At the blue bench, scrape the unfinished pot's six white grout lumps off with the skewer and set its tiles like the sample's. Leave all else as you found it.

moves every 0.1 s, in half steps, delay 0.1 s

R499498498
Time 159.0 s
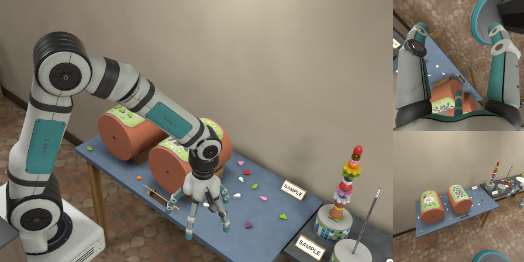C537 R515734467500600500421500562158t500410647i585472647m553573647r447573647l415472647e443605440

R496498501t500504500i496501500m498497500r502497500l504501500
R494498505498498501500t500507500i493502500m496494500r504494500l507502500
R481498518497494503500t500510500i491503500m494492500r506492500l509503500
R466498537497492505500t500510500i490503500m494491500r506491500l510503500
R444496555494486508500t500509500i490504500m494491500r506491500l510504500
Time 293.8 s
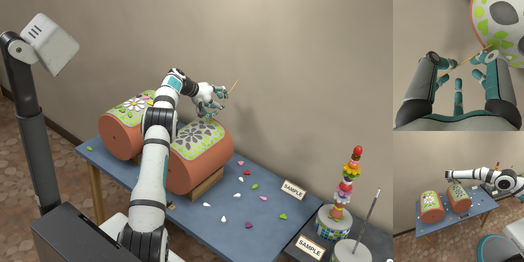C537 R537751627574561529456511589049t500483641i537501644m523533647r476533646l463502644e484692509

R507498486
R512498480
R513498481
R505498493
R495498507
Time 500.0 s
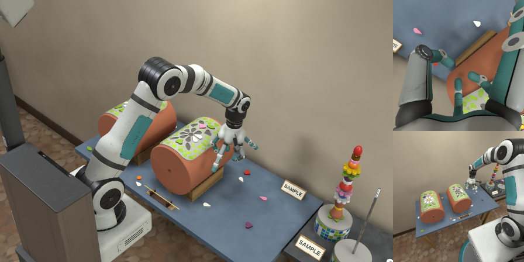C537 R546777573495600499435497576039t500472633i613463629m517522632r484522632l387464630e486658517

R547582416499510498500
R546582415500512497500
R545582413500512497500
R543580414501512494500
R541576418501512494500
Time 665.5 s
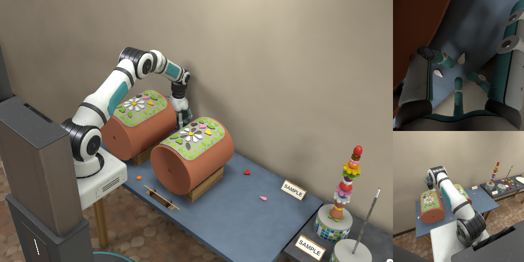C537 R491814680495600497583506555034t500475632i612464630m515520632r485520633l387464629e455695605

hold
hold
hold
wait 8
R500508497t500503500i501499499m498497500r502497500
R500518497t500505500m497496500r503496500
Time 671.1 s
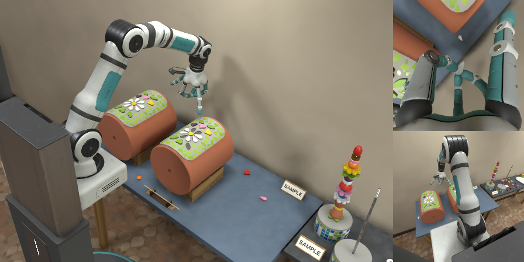C537 R508756650490599514577499564013t500485632i600467640m508512632r491511632l391465632e453654571

R521492397497432490500
R518502388496438493500
R516506385496444495500
R515508383497448497500
R514508386499454498500
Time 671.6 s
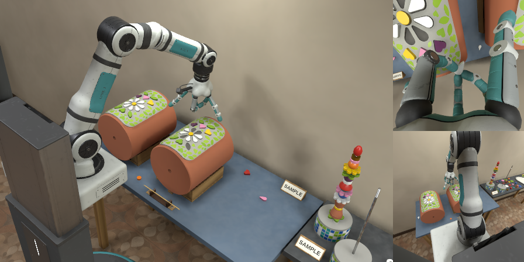C537 R514755622492599507527496596013t500485632i600467640m508512632r491511632l391465632e449647558

R510508403500464497500
R507506424500472497500
R501504452499482498500
R501502476499492498500
R499500490
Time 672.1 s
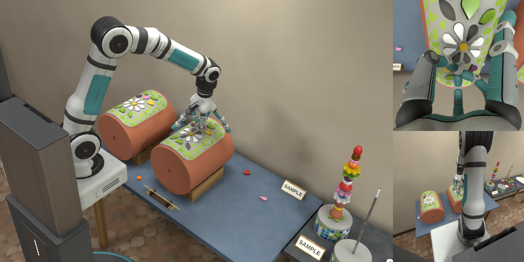C537 R516757599492600504496495600013t500485632i600467640m508512632r491511632l391465632e447643550

hold
hold
hold
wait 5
R502506496498508501500
R502514496498516501500
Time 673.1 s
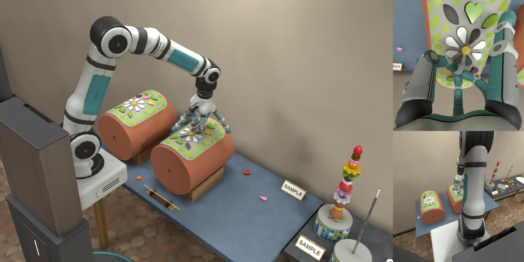C537 R516757598492600504495496600013t500485632i600467640m508512632r491511632l391465632e446643549

R502520496498516501500
R500520497500512503500
R499516498
R499510498
hold
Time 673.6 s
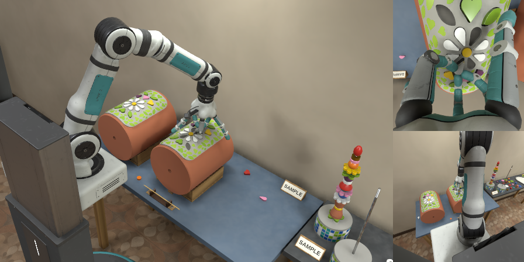C537 R517762598491600504507497600013t500485632i600467640m508512632r491511632l391465632e449644551

R499500498
hold
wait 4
R497504500500492497500
R496506498502484496500
R496508498503486497500
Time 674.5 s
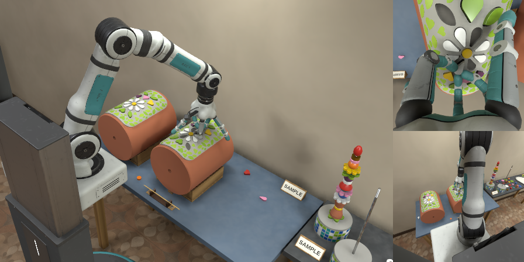C537 R517763598492600504504497600013t500485632i600467640m508512632r491511632l391465632e449645551

R497506497
R497502500500500500500
hold
R497500500
R500500500
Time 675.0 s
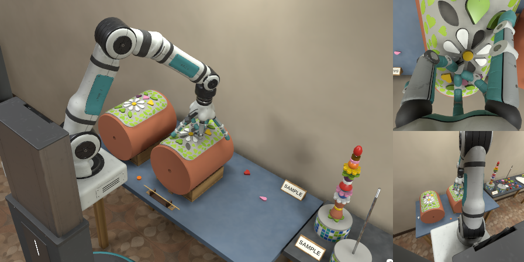C537 R516764598492600504498496600013t500485632i600467640m507512632r491510632l391465632e449645551

R503500500
R503500497
R501500494
R498500494
hold
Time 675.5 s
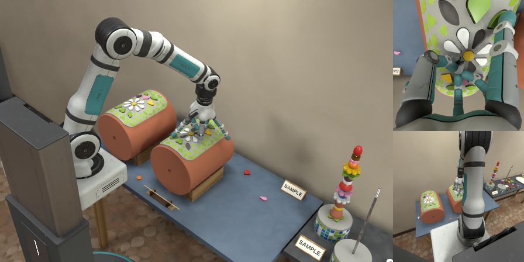C537 R516764598492600504498496600012t500485632i600467640m508512632r492510632l391465632e450645551

R497500497
R497500500
hold
hold
R499498498t500502498i501500499m499498498r502498498l499500499
R499496498t500499500i501500500m500499500r500499500l501500500
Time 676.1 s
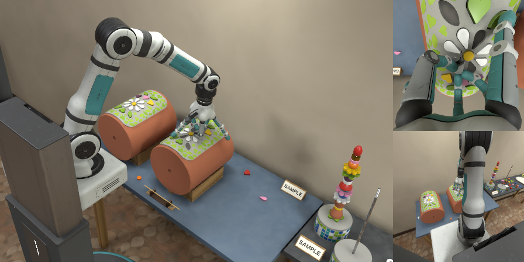C537 R516765598492600504499496600012t500485632i600467640m508512632r492510632l391465632e449645551

R499492498m500501500r500501500l500500501
R500486497t500499500m501501500r499501500l500500501
Rt500499500m501502500r499502500l500500501
Rt500497500i505498496m503503500r497504500l500500499
Rt500498500i508497494l497499497
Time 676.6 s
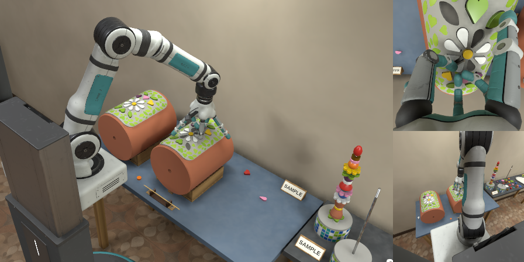C537 R516763598493600504499496600014t500484632i601467639m508512632r491511632l390464632e449644551

R499498498i509497493r498503500
Ri508497493l498499498
Rl497499498
R496496495t500503500i503499497m498498500r502498500l497499497
R494492492504500499500t500505500i503499497m497496500r503497500
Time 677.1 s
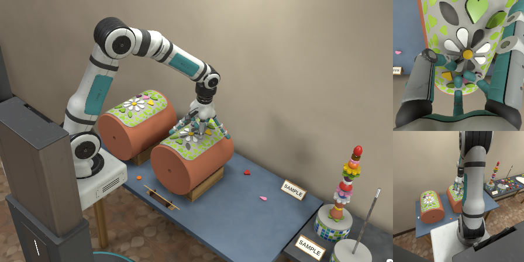C537 R516763598492600504499496600021t500482632i610464632m511515632r489515632l391464632e449644551

R495492491506500501500
R498496494t500504500m497496500r503496500
R499506498t500504500m497496500r503496500
R498510501t500504500m497496500r503496500
R497512500t500505500m497496500r503496500
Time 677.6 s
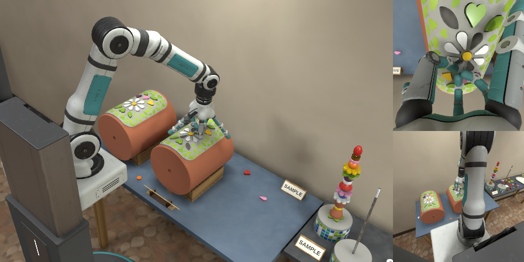C537 R516762597492599506499493600009t500488632i610464631m507510632r492510633l387463629e448644549

R499512498t500505500m497496500r503496500
R497512497t500504501r504496501
R497512497t500503501m497497503r505496502
Rt500499501m498500502r503499501
Rt500507494i501500499m494495495r506494494l503501502
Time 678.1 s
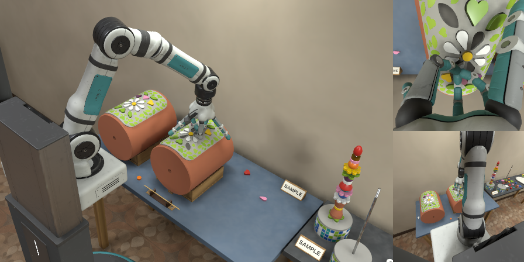C537 R516763597493599507499493600000t500494632i610464631m506505632r494505633l387463629e448644550

Rt500515486i498501502m490490487r510489486l506502505
R496504495t500520481i495502504m487486483r513485482l506502505
R498488494i494502505l506502505
R502474499i493502505m488487485l506502505
R509466505i494502505l506502505
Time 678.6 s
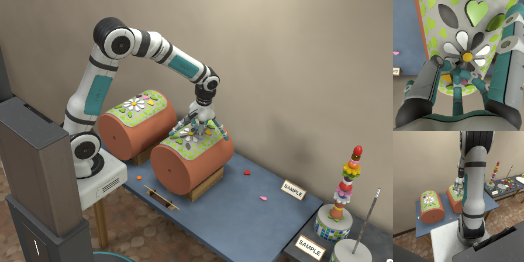C537 R516763597492599506499494600000t500495631i606466635m505504631r494504632l393465634e448644550

R513470510i494502504l506502504
R515478511i494502504l506502504
R509484508i497501502l506502504
Ri496501502l507502504
R500496500i497501502l507502504
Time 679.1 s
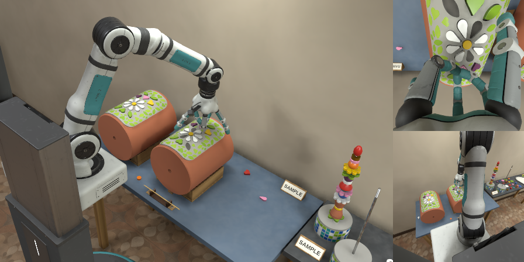C537 R519757600492599506499494600000t500495631i598468641m506504631r494504632l402468640e448644550

Rt500515486i494502503m489489488r511488487l507502504
Rt500511489i493502504m492492491r509492490l507503503
Rt500507493i493502504m494496494r507495493l507503503
Rt500503496i493502503m496499497r505498496l507503503
Rt500499499i496501502m498502500r502501499l507502503
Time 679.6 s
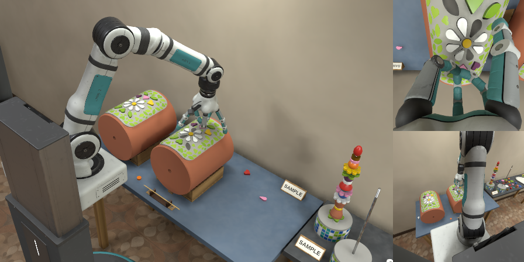C537 R519756600492599506499493600000t500495632i590470645m506504631r494504632l412472646e448644550

Ri503499498m498502500r502501499l497499499
Ri507498496l490497495
Ri510497494l486496493
R482504491i509497495l488496494
R452510477t500501500i507498495l492497495
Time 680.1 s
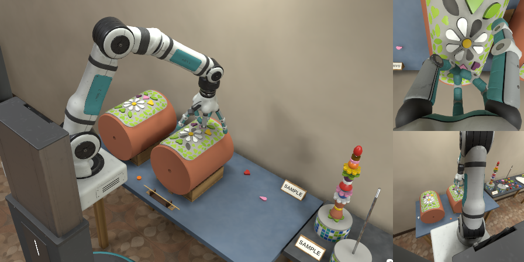C537 R519756600492599506499493600000t500493631i592470644m506506632r493506633l409471644e448644550

R438518473i505499497l495498497
R451522479i503499498l497499498
R473524489
R489520496t500501499i501499499
R499512498
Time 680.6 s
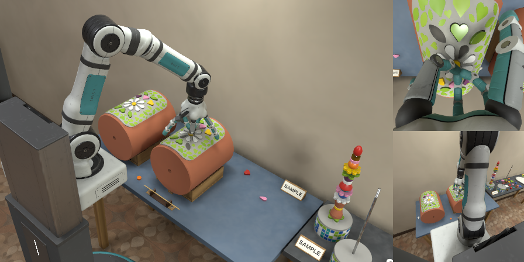C537 R508761595492600507499493600000t500494632i601467639m506506632r493506633l399467639e442641547

R506506498t500502499
R509502495i501500500m498500499
R510500494i501500500
R509498495
Rl499500499
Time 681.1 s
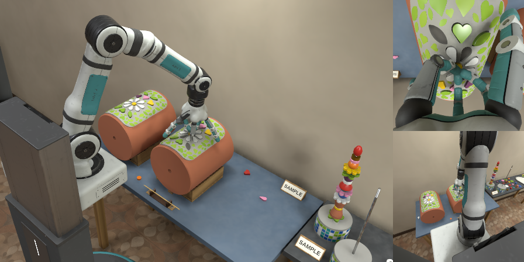C537 R509764595492599506499493600000t500494632i602467638m507507632r494507633l399467639e444642547

R500498497
R497496497t500502499m498500499
R502492499
R510492499
R517496502
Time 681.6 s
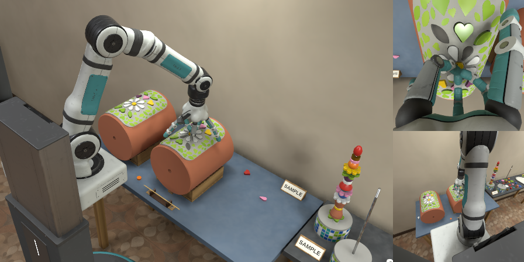C537 R509763595492599506499493600000t500495632i602467638m507507632r494507633l398467638e443642547

R520502502
R515508503
R510512502
R504512502
R503512500t500502499i502500499m497498499r503498499l498499499
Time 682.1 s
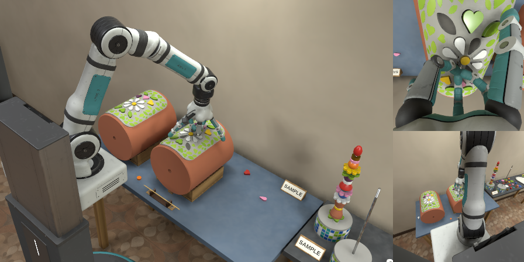C537 R514763596492599507499493600000t500495631i602467638m507507631r494507632l398467638e447643549

R500510500t500503498i503499498m496497498r503497498l497499498
R500508500i503499498
Rt500504498i504499497m495497498r504496498
Rt500505497i504499497m495496498
Rr504495498
R500500497t500505496m494496497r505495497l501500501
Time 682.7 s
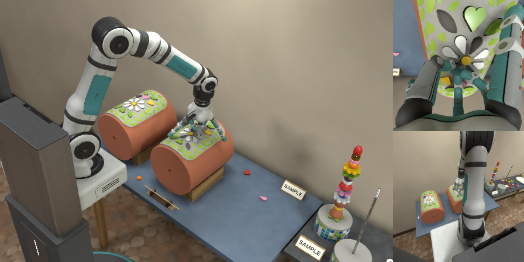C537 R514764596492599507499493600000t500495631i607466635m507506631r495506631l395466636e448644549

R500484497t500506495m494495496r505494496
R506472501i499500500m493495495r506494495l502500501
R514468507t500508494m493494495
R517472511t500508493r507493494l502501501
R520478515i501500499m493494494
